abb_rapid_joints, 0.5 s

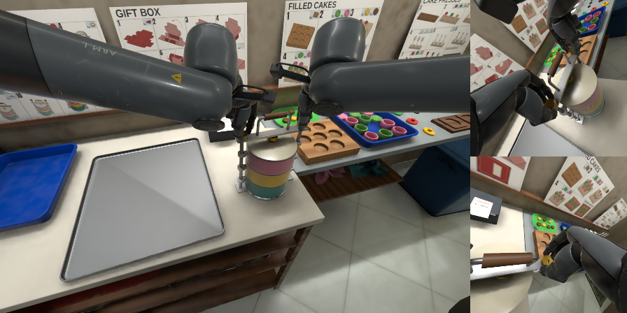R joints 119 89 -108 131 74 -75 94, 546 -236 223, 0 1 -100, 89 -45 0, 20, tips 16 28 123, 25 64 124, 6 64 125, -14 42 56. L joints 125 51 -102 120 83 -49 72, 516 -75 223, 1 1 -100, -87 49 0, 20, tips 17 -28 123, 25 -65 124, 6 -64 125, -14 -42 56. Torso joints 572. Base. Head -7 43. Camera 132 -9 512, 72 -9 -69, -12 -99 0
T_ROB_R: MoveAbsJ [118.9,88.7,-108.5,131.2,73.9,-75.3,93.7], vmax, fine, tool0;
T_ROB_R: g_MoveTo 19.7;
T_ROB_R: Set_thumb [16.2,27.6,123.3];
T_ROB_R: Set_index [25.1,63.9,124.2];
T_ROB_R: Set_middle [5.6,63.7,124.6];
T_ROB_R: Set_ring [-13.5,42.3,56.3];
T_ROB_L: MoveAbsJ [124.6,51.5,-101.9,119.6,82.8,-49.2,72.1], vmax, fine, tool0;
T_ROB_L: g_MoveTo 19.8;
T_ROB_L: Set_thumb [16.6,-28.1,123.2];
T_ROB_L: Set_index [25.2,-65.1,124.2];
T_ROB_L: Set_middle [5.6,-63.7,124.7];
T_ROB_L: Set_ring [-13.5,-42.3,56.4];
Set_torso [572.4];
Set_base [0.0,0.0,0.0];
Set_head [-7.0,43.5];

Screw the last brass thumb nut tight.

T_ROB_R: MoveAbsJ [120.9,81.0,-109.2,127.3,78.9,-86.4,111.4], vmax, fine, tool0;
T_ROB_R: g_MoveTo 4.6;
T_ROB_R: Set_thumb [18.9,40.7,120.3];
T_ROB_R: Set_index [25.1,58.9,123.0];
T_ROB_R: Set_middle [5.6,57.6,122.5];
T_ROB_R: Set_ring [-13.4,42.3,56.3];
T_ROB_L: MoveAbsJ [123.7,52.8,-101.4,119.1,85.6,-45.2,62.7], vmax, fine, tool0;
T_ROB_L: g_MoveTo 4.1;
T_ROB_L: Set_thumb [18.7,-45.1,118.2];
T_ROB_L: Set_index [24.2,-57.1,122.2];
T_ROB_L: Set_middle [5.6,-55.7,121.7];
T_ROB_L: Set_ring [-13.4,-42.3,56.3];
